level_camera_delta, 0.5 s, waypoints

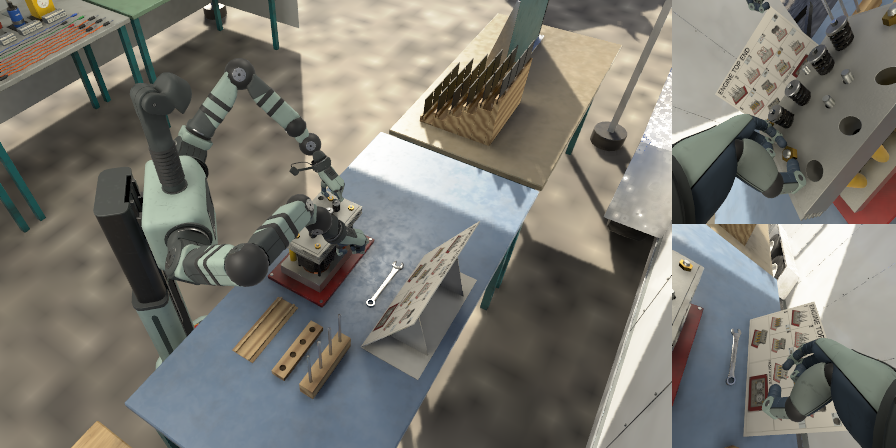R 29 1147 944, -1 100 0, 95 1 30, 15, tips 14 20 91, 15 58 92, 6 37 62, -9 33 55. L -29 1233 1237, 0 100 0, -77 1 64, 12, tips 15 -21 91, 16 -54 91, 6 -36 54, -8 -34 48. Base. Camera 1428, -1 74 68, 100 1 0

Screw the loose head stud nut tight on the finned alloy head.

R500500499500500500499t500500500i500500500m500500500r500500499 L497500500500383502501t500500500i499499500m500500502r500500502 B500500500
